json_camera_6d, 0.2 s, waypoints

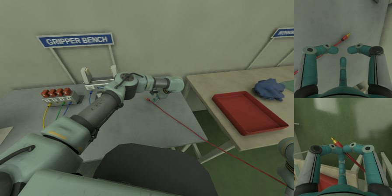R 567 353 370, 47 80 37, -66 4 75, 2, tips 0 -8 130, 9 2 134, -9 2 135. L 55 -8 736, -44 29 85, -62 -78 -5, 26, tips 0 21 133, 18 -11 132, -19 -10 132. Base. Camera 610, 0 -69 -73
{"right": {"position": [0.567, 0.353, 0.370], "rotation": [-0.587, 0.593, -0.552, -0.662, 0.041, 0.749], "gripper": 0.002, "thumb": [0.000, -0.008, 0.130], "index": [0.009, 0.002, 0.134], "middle": [-0.009, 0.002, 0.135]}, "left": {"position": [0.055, -0.008, 0.736], "rotation": [-0.648, 0.556, -0.521, -0.625, -0.779, -0.054], "gripper": 0.026, "thumb": [0.000, 0.021, 0.133], "index": [0.018, -0.011, 0.132], "middle": [-0.019, -0.010, 0.132]}, "base": [0.000, 0.000, 0.000]}

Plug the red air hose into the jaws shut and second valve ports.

{"right": {"position": [0.567, 0.353, 0.370], "rotation": [-0.587, 0.592, -0.552, -0.662, 0.041, 0.748], "gripper": 0.000, "thumb": [0.000, -0.006, 0.129], "index": [-0.004, -0.002, 0.125], "middle": [0.004, -0.002, 0.126]}, "left": {"position": [0.041, -0.001, 0.761], "rotation": [-0.655, 0.555, -0.514, -0.624, -0.780, -0.047], "gripper": 0.026, "thumb": [0.000, 0.021, 0.133], "index": [0.018, -0.011, 0.132], "middle": [-0.018, -0.010, 0.132]}, "base": [0.000, 0.000, -0.001]}
